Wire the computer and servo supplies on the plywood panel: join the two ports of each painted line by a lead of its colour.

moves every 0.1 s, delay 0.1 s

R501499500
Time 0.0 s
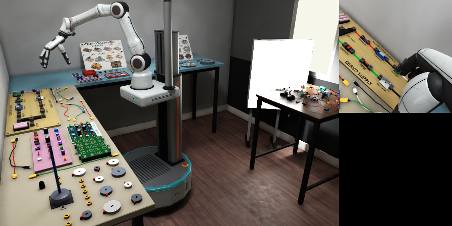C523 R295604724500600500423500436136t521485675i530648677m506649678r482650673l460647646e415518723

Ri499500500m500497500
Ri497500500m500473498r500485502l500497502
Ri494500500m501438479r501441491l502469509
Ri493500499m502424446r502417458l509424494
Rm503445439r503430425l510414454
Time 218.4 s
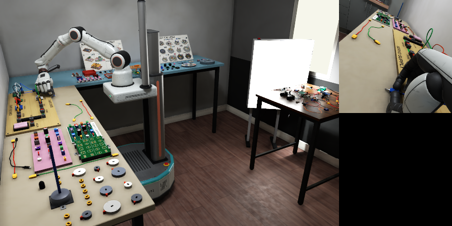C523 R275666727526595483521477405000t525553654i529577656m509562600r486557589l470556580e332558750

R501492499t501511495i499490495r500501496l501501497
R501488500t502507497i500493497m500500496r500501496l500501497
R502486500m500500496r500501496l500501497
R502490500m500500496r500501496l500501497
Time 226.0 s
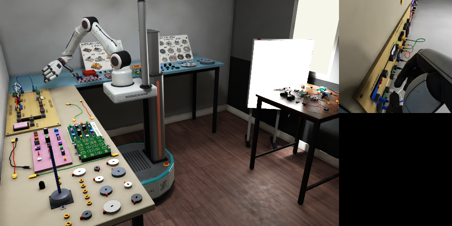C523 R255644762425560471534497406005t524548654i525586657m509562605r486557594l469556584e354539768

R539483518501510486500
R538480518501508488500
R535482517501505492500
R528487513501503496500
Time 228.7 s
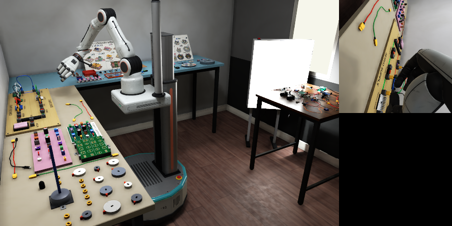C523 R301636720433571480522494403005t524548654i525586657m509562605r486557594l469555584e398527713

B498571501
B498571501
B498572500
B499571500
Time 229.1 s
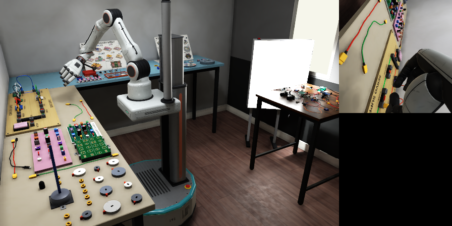C523 R318636689432571480523494403005t524548654i525586657m509562605r486557594l469555584e413527685

B499570500
B498567501
B498565501
B499562500
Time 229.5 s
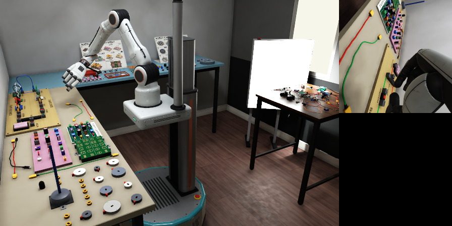C523 R333636662432571480523494403005t524548654i525586657m509562605r486557594l469555584e428527658

B499559500
B499556500
B499550500
B499546500
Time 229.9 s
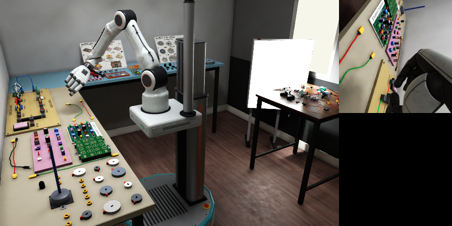C523 R343636644432571480523494403005t524548654i525586657m509562605r486557594l469555584e440527637

B499539501
B499534501
B499527500
B499521500
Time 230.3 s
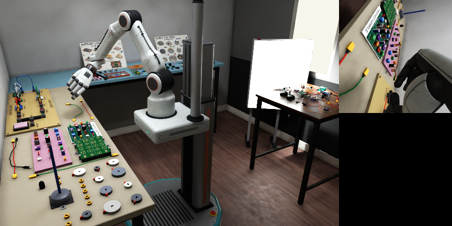C523 R351636629432571480523494403005t524548654i525586657m509562605r486557594l469555584e448527624

B500514500
B500507500
hold
hold
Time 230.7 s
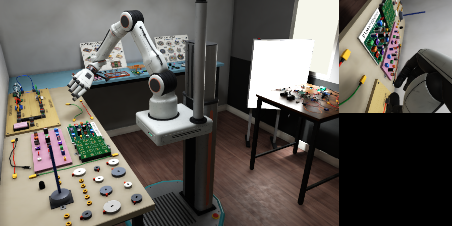C523 R353636627432571480523494403005t524548654i525586657m509562605r486557594l469555584e449527620

hold
hold
hold
R500499489
R498499478500500499500
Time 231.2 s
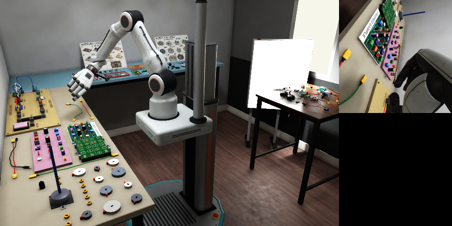C523 R352636627433571480523494403005t524548654i525586657m509562605r486557594l469555584e449527620

R497499468500500498500
R496499462500501497500
R496499455500502496500
R495499448500502495500
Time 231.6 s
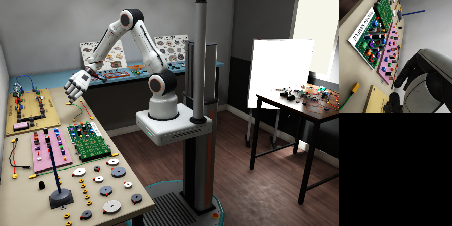C523 R351636612435574480521493403005t524548654i525586657m509562605r486557594l469555584e451524612

R495499447501503495500
R495499448501503495500
R495498447500503494500
R494498447500502495500
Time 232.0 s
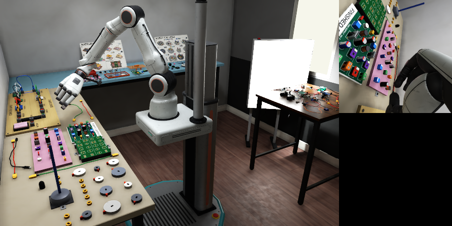C523 R349637586442580485515493401005t524548654i525586657m509562605r486557594l469555584e453520601

R494499447500502495500
R495499448500503495500
R495499447500503495500
R495499447500503496500
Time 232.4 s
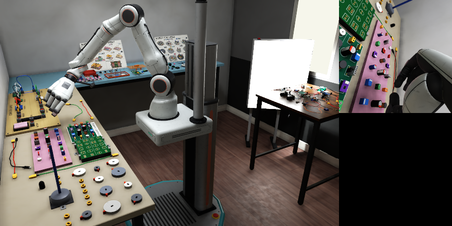C523 R347637566447584489511494401005t524548654i525586657m509562605r486557594l469555584e453519593

R494499447499503496500
R494499447499503496500
R494500447500503496500
R494500449500503497500
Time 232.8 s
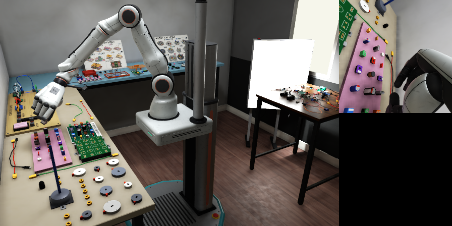C523 R345637543453588492505494400005t524548654i525586657m509562605r486557594l469555584e451520586

R495501449499503497500
R494502448499503497500
R494503449500503497500
R494504449500504497500
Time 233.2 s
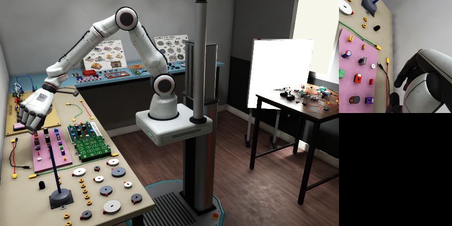C523 R343639517459591496499495400005t524548654i525586657m509562605r486557594l469555584e447523577

R494507449499504497500
R494512452499503497500
R495519464500503498500
R496524476500502499500
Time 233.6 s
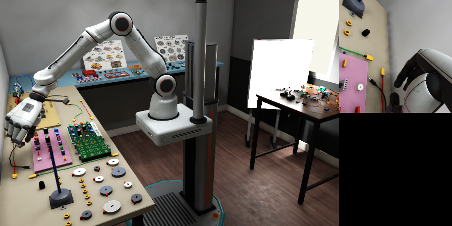C523 R341645497464593499493497400005t524548654i525586657m509562605r486557594l469555584e440529568

R497525488499501499500
R497521496
R498512500
R500503501500500501500
